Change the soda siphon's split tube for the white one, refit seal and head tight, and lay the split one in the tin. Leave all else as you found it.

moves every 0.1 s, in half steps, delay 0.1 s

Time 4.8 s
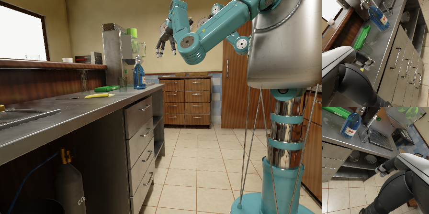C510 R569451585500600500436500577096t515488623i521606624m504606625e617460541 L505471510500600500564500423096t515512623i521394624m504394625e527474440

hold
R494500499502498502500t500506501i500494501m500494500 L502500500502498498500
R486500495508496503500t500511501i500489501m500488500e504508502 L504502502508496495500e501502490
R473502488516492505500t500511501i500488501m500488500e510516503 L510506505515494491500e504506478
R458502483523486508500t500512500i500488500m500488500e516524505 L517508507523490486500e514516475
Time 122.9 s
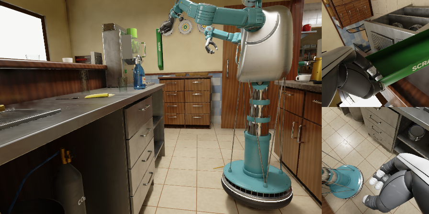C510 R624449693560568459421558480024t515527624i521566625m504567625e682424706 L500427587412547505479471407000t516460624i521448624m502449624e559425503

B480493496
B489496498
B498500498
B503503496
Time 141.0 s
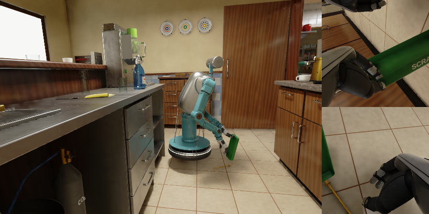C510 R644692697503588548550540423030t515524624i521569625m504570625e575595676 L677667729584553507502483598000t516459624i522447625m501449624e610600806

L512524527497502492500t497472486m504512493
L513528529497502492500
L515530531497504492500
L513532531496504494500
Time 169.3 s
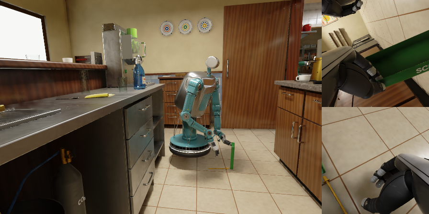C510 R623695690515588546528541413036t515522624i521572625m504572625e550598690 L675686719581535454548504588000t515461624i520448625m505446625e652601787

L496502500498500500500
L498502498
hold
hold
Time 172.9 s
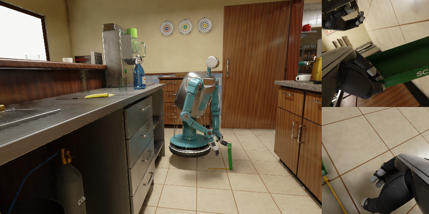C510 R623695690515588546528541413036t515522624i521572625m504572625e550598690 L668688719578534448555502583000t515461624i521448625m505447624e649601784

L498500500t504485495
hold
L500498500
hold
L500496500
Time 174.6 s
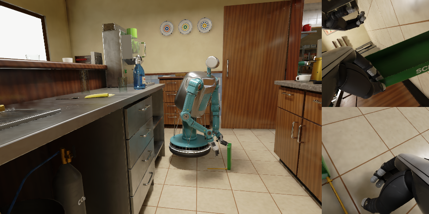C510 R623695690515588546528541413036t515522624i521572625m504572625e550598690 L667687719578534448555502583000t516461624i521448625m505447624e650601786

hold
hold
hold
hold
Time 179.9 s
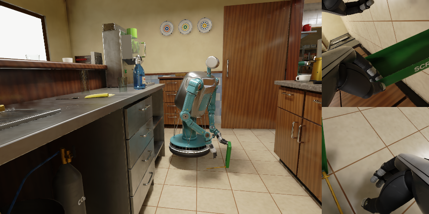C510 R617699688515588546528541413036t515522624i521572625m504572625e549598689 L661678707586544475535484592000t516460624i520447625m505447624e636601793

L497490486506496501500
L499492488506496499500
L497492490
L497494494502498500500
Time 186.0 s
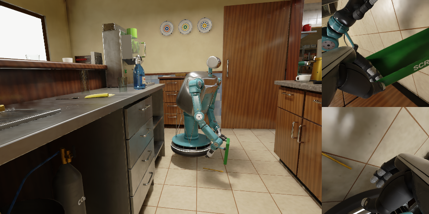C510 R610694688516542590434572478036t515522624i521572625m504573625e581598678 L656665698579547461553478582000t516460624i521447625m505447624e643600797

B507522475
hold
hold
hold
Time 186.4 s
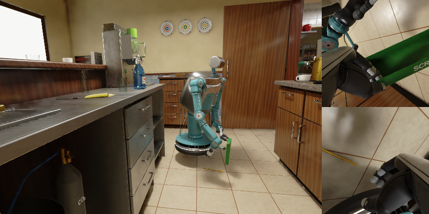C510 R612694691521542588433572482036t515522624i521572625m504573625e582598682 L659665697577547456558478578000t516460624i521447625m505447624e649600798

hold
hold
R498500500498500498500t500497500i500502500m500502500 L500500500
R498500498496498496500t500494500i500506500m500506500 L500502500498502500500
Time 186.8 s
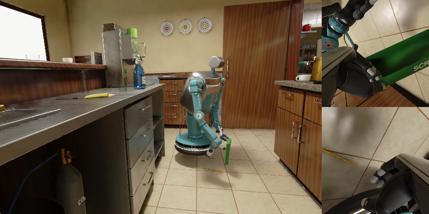C510 R611694690521542589433572482036t515522624i521572625m504573625e582598681 L658665697577547456558478578000t516460624i521447625m505447624e649600797

R496500496492496497500 L502502498498506500500
R494500497490496495500 L504504498498506500500
R490498495485494491500 L504504498496508498500
R488498495483492489500 L502508498494510499500
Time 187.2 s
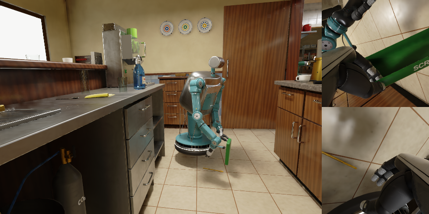C510 R610694690520546587435573477047t515516624i521578625m504578625e577599683 L659666697575546453560479577000t516460624i521447625m505447624e650600798

R485498493479492488500 L504510496494512501500
R485500493477490486500 L505510494494514501500
R485498493473488484500 L505510494492516501500
R486498495470488482500 L508512495492516499500
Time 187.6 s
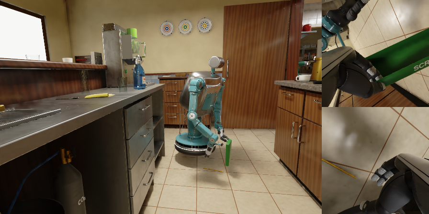C510 R608694688519557580444573462048t515516624i521578625m504578625e565598686 L659668695571544445567482572000t516460624i521447625m505447624e656601797

R486498497470488482500 L508514495492516499500
R488500499470488482500 L507514493492516501500
R490500503470488482500 L508514495494516501500
R492498505470488480500 L506516496494514501500
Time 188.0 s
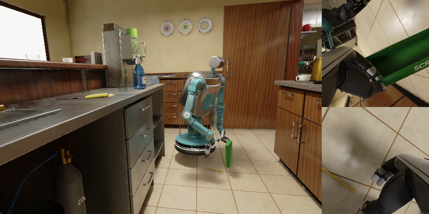C510 R605694687520571568458569441048t515516624i521578625m504578625e553596691 L660671694564540435575485565000t516460624i521447625m505447624e667601794

R495498506468488481500 L504518498494512501500
R497500508468488483500 L502518498496510500500
R501500510473488484500 L498520500498508500500
R501500510475490484500 L498520500498506500500
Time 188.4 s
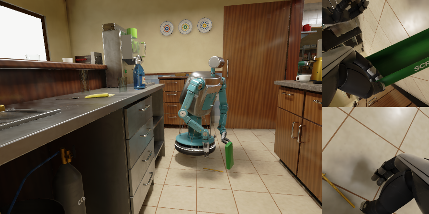C510 R604694688525582551475557422048t515516624i521578625m504578625e544593700 L661675693558537427581488558000t516460624i521447625m505447624e675601786

R501500510477492486500 L496520500498504500500
R499500510481492488500e488494527 L496520502498502500500
R499500506485494491500e492496521 L496518502
R499502506487496493500 L496516502
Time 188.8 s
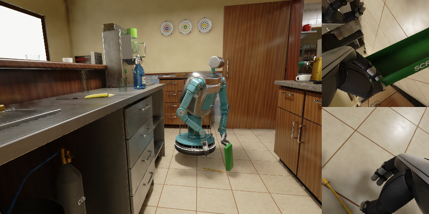C510 R604694689530586541484547413048t515516624i521578625m504578625e541592705 L660679693556536425582488556000t516460624i521447625m505447624e675600782

R501502506490496495500 L496512502
R500500502494498497500 L496510502
L498508502
L498504500
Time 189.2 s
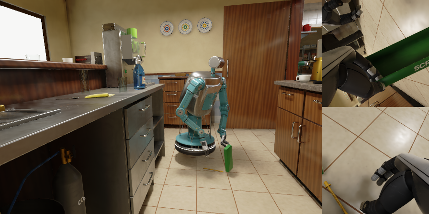C510 R604695690533588535488541409048t515516624i521578625m504578625e541592709 L659682694556536425582488555000t516460624i521447625m505447624e672601779

hold
hold
L500500500
hold
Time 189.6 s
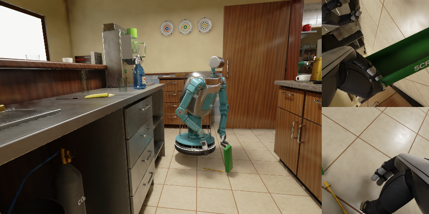C510 R604695690533588535488541409048t515516624i521578625m504578625e541592709 L659682694556536425582488556000t516460624i521447625m505447624e672600778

hold
hold
L498500502
L496502502
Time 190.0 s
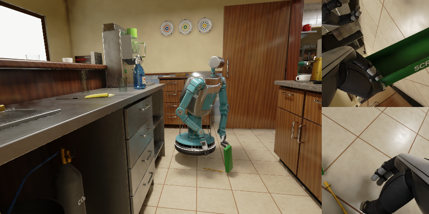C510 R604695690533588535488541409048t515516624i521578625m504578625e541592709 L659682694556536425582488556000t516460624i521447625m505447624e672600778

L494504504
L494504504
L493506507
L493506507
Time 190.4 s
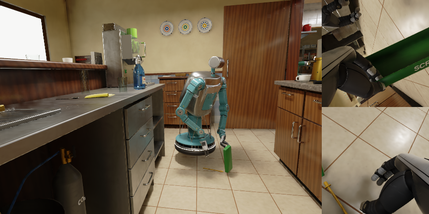C510 R604695690533588535488541409048t515516624i521578625m504578625e541592709 L658683695556536425582488556000t516460624i521447625m505447624e670601778

L491506507
L493506507
L492506505
L494506504
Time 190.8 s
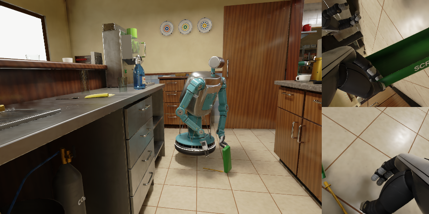C510 R604695690533588535488541409048t515516624i521578625m504578625e541592709 L657685696556536425582488556000t516460624i521447625m505447624e668601777

L494506504
L498506504
L498504500
hold
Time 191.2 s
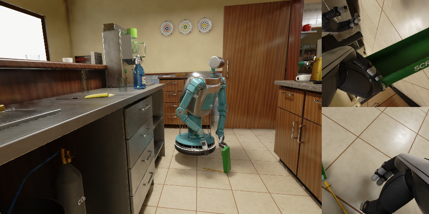C510 R604695690533588535488541409048t515516624i521578625m504578625e541592709 L656686697556536425582488556000t516460624i521447625m505447624e666600775

L500502500
hold
hold
hold
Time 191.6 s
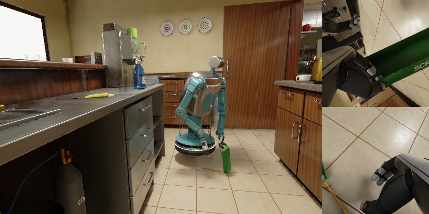C510 R604695690533588535488541409048t515516624i521578625m504578625e541592709 L656687697556536425582488555000t516460624i521447625m505447624e665600774

L498500500
hold
L496500502
L494498504
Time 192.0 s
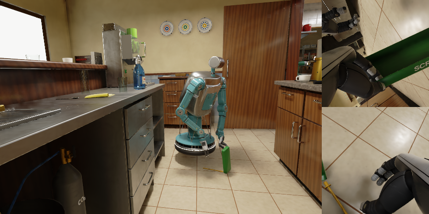C510 R604695690533588535488541409048t515516624i521578625m504578625e541592709 L655687697556536425582488556000t516460624i521447625m505447624e665600774

L492498505
L492500505
L490500505
L490498505
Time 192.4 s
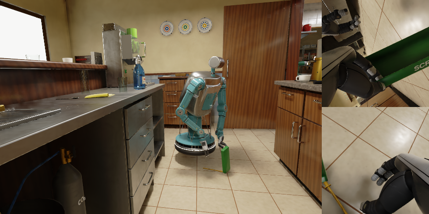C510 R604695690533588535488541409048t515516624i521578625m504578625e541592709 L654687698556536425582488556000t516460624i521447625m505447624e665600775

L490498505
L490500505
L490500505
L491498507
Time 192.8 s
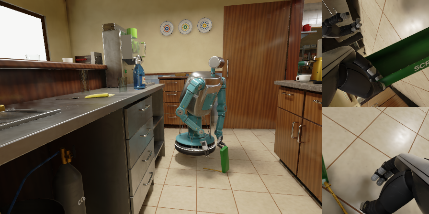C510 R604695690533588535488541409048t515516624i521578625m504578625e541592709 L652687699556536425582488556000t516460624i521447625m505447624e663601776

L491498507
L490500505
L492500503
L494500503
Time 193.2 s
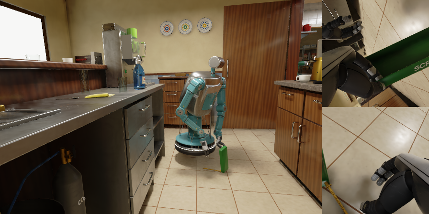C510 R604695690533588535488541409048t515516624i521578625m504578625e541592709 L650687700556536425582488556000t516460624i521447625m505447624e663601777

L496498502
L496498502
hold
L500500500
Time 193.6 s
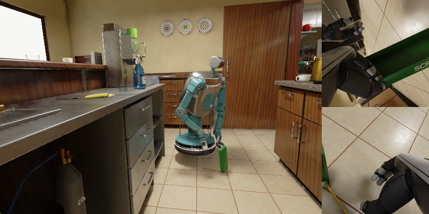C510 R604695690533588535488541409048t515516624i521578625m504578625e541592709 L649687700556536425582488556000t516460624i521447625m505447624e662601777

hold
hold
hold
hold
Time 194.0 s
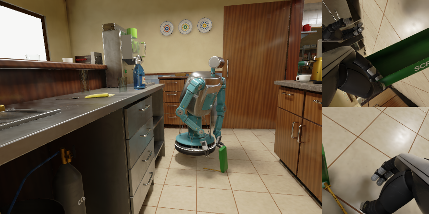C510 R604695690533588535488541409048t515516624i521578625m504578625e541592709 L649687700556536425582488556000t516460624i521447625m505447624e662601777

hold
hold
Rt500494500i500505500m500505500
R500502500t500489500i500511500m500511500 L498498498
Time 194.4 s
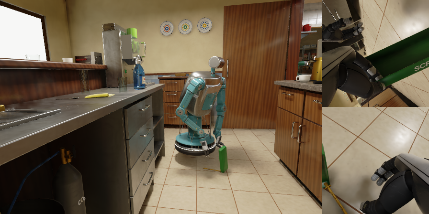C510 R604695690533588535488541409048t515516624i521578625m504579625e541592709 L649687700556536425582488556000t516460624i521447625m505447624e662601777

R500504500500502500500t500484500i500515500m500515500 L498496498
R500504502502504498500t500483500i500516500m500517500 L498496496502498502500
R498504502502506500500t501484499i500514500m501517500 L500496496504498502500
R498504502504508500500t501488499m501512500 L497494494504498504500
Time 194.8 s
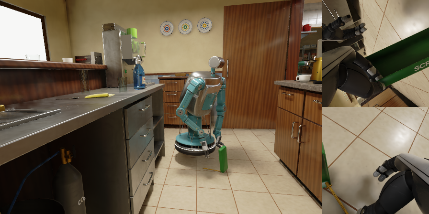C510 R604695690534587535487541410085t515497624i521597626m504597626e541592710 L649686700556537426582488556000t516460624i521447625m505447624e663601778

R498506500504508500500i500506499 L497494492504498504500
R498508500504508500500 L497496490504498504500
R498508500504510500500 L497496490504498504500
R498508502506512499500 L497494488506498503500
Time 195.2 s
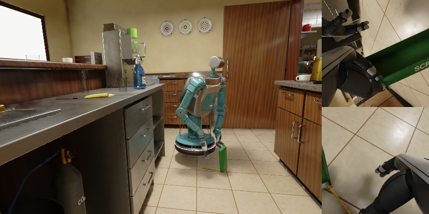C510 R604697690536586535482544412096t516488623i521604625m504606626e542592710 L648686698556541428582488557000t516460624i521447625m505447624e664601779

R498510502506512499500 L495494488508498505500
R498512502506512499500 L495494486508498505500
R498512502506514499500 L495494484506496505500
R498512502506514499500 L496494482506496505500t501485494m499508496
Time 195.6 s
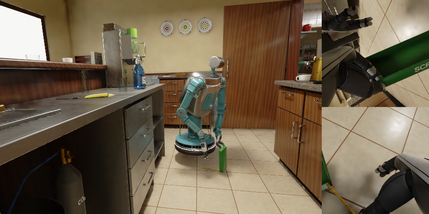C510 R604699691540584536474548416096t516488623i521604625m505606626e544593711 L647685695556547432581487558000t516460624i521447625m505447624e664601780

R498512502506514499500 L497496484509496507500
R498512504508514499500 L497496484509498507500
R498512504508516499500 L494496482509498507500
R496512502506516499500 L494496482509498507500
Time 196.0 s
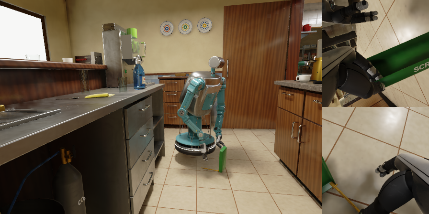C510 R604701691544583536466552421096t516488623i521604625m505606626e546594711 L647684692555553436580488559000t515460624i521447625m503447624e663601780

R496512502506514499500 L494496482508498505500
R496512502508514499500e507504491 L495496484508496505500
R498512502508514499500 L495498484511496507500
R498512502506514499500 L495498484509498507500e479496492
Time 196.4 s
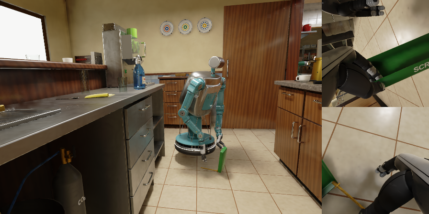C510 R603704692548580535458556429096t516488623i521604625m505606626e548595711 L646684689554560441579487559000t515460624i521447625m503447624e659601779

R498512504506514499500 L495498486506498505500e491498489
R496512502508514499500 L497498486506498505500
R496512502508514499500 L495498486506498505500
R498510502506514499500 L497498488506500505500
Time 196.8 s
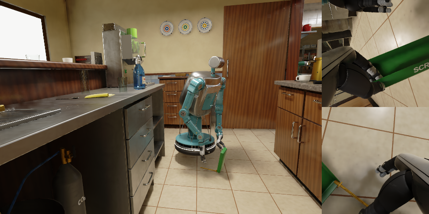C510 R603706693552578534451560436096t516488623i521604625m505606626e550596711 L645684686552566446579487560000t515460624i521446625m503447624e656600777

R498510502506512499500 L497500492504500504500
R498510502506512499500 L497500492504498504500
R498510502504510500500 Lt500486495i500509497m501507497e517498485
R500508502504508500500 L500500496502500502500
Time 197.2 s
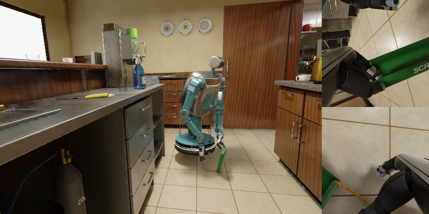C510 R602708693556576532446563444096t516488623i521604625m505606626e552597711 L644684684551569448579487560000t515460624i521446625m503447624e658600774

R498506502504508502500 L500500498502500502500
R498506502504508502500 L498498496502500502500
R498504502502506500500
R500504500502504500500
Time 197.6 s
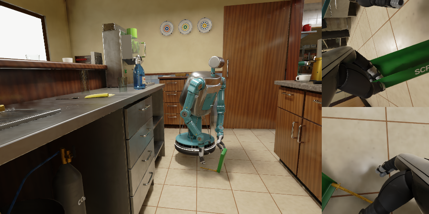C510 R602710693558576531442564450096t516488623i521604625m505606626e554597711 L644684683550570450579487560000t515460624i522447626m503447625e661600772

L500500500
R500502500502502500500
hold
hold
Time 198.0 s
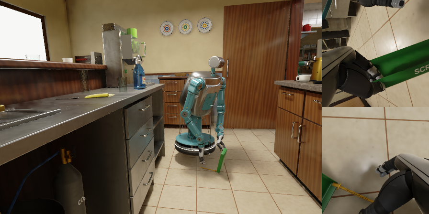C510 R602711693559575530441565452096t516488623i521604625m505606626e554597710 L644684683550571450579487560000t515460624i522447626m503447625e661600772

hold
hold
hold
hold
Le510500495
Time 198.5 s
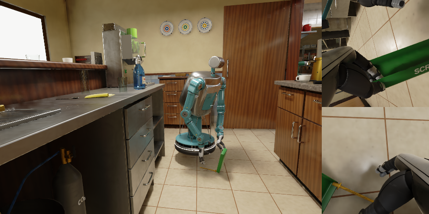C510 R602711693559575530441565452096t516488623i521604625m505606626e554597710 L644684683550571450579487560000t515460624i522447626m503447625e661600772

R500502502 L498498498
R500504502 L498498498500502502500
L496498498
R500504500 L496498496500504500500
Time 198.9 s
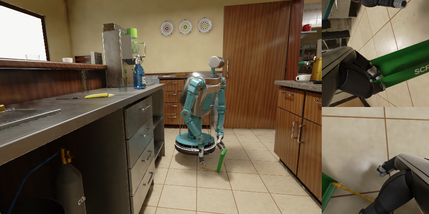C510 R602711694558575530441565452096t516488623i521604625m505606626e555598710 L643684683549571449579487559000t515460624i522447626m503447625e662599771

R500506502 L494496495500504500500
R502508502500502500500 L492496495500504500500
R500508502 L490494497500506502500
R500508502 L490494495500506502500
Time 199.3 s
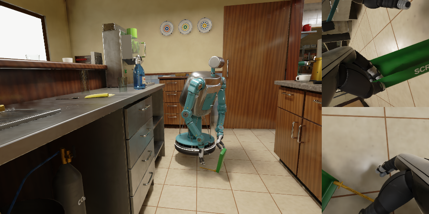C510 R602713694559575530441565453096t516488623i521604625m505606626e557598710 L641683682547571448582488556000t515460624i522447626m503447625e663599770

R498510502 L491496493500506502500
R500510502 L487496493500506502500
R500512502 L487494493500508502500
R502512502500502500500 L485492493500508502500t499486495i498509496m501508496
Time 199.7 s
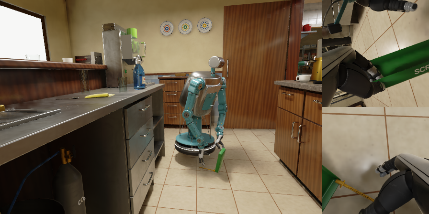C510 R602715694559575530441565452096t516488623i521604625m505606626e559599709 L639682680544572445584488552000t515460624i522447626m503447625e665599768

R500512504 L485494491500508502500
R500512504 L483494491500510502500
R500514502500500502500 L483494493500510502500
R500514502 L485494493500508502500
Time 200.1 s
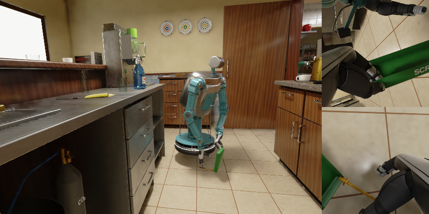C510 R602718695559575530440565453096t516488623i521604625m505606626e563600708 L635681678539572443588489547000t515460624i520447625m503447625e666598765

R500512502500502500500 L485494493500508502500
R498510504 L485494493498508502500
R500510502 L485494493500508502500
R500510502 L483494493500508502500
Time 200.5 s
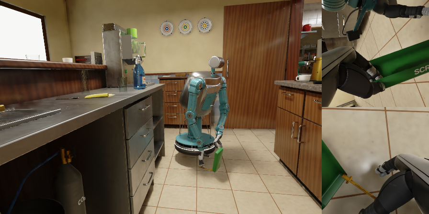C510 R602720696559575529440565454096t516488623i521604625m505606626e567601707 L632680677535572440590490541000t515460624i520447625m503447625e667597762

R500508502502502502500 L485494493500508502500
R500506502 L486494495500508502500
R500506502 L488494495500508500500
R500506502 L490496497500506502500
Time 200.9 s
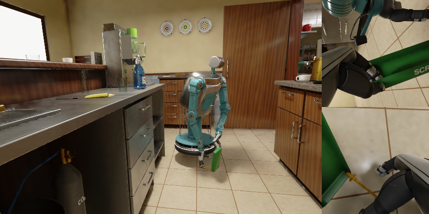C510 R602722696559576529439565455096t516488623i521604625m505606626e570601706 L629679676531572439593491537000t515460624i520447625m503447625e668596760

R502504500 L490496497500506502500
R500504500 L492496497
L492496497500504500500
L494498499500504502500
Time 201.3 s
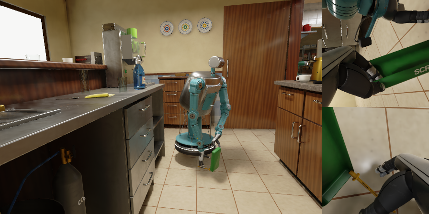C510 R602722696559575529439565455096t516488623i521604625m505606626e572601705 L627678675529573438594491533000t515460624i520447625m503447625e668595758

L494496499500504502500
hold
L496498498
hold
